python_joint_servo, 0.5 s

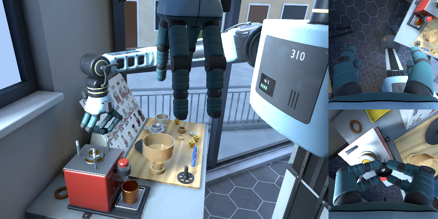R joints 70 44 -73 84 -103 91 -2, 533 -246 215, -2 1 -100, -78 -63 1, 7, tips 19 -10 109, 19 14 109, -19 15 111, -19 -14 109. L joints 142 43 -109 107 -50 97 -29, 383 152 506, 0 0 -100, 0 -100 0, 112, tips 19 66 131, 19 -66 131, -19 -66 131, -19 66 131. Torso joints 785. Base. Camera 460 435 605, -17 -89 -42, -98 17 3
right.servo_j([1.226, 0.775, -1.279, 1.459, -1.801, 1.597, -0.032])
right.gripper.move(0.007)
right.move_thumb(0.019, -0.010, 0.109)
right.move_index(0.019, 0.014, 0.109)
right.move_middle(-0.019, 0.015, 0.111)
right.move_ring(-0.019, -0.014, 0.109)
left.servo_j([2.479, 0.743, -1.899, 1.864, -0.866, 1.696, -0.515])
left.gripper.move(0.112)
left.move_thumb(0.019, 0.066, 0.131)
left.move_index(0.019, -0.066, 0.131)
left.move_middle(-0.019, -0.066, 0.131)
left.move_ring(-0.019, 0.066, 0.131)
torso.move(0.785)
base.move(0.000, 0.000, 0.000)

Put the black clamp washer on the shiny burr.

right.servo_j([1.224, 0.579, -1.314, 1.257, -1.853, 1.544, -0.033])
right.gripper.move(0.000)
right.move_thumb(0.019, -0.003, 0.106)
right.move_index(0.019, 0.005, 0.103)
right.move_middle(-0.019, 0.001, 0.101)
right.move_ring(-0.019, -0.004, 0.102)
left.servo_j([2.480, 0.745, -1.898, 1.866, -0.865, 1.696, -0.514])
